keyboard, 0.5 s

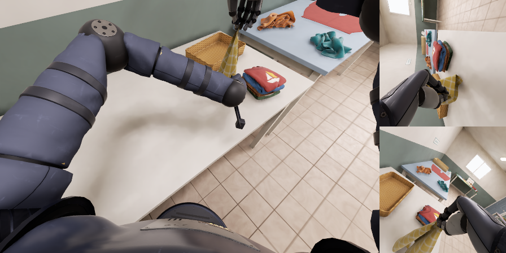R 157 217 542, 19 97 15, 77 -24 59, 0, tips 15 41 124, 21 47 125, 8 49 126, -13 47 122, -28 49 109. L 149 438 466, -32 71 63, -89 0 -46, 0, tips 13 -42 124, 21 -49 125, 5 -49 126, -13 -47 122, -27 -49 109. Base. Head 8 56. Camera 556, 0 83 56, 100 0 0

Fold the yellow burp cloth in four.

R> a1 f3 w2 q3 L> a4 r6 s14 k2 e2 l1
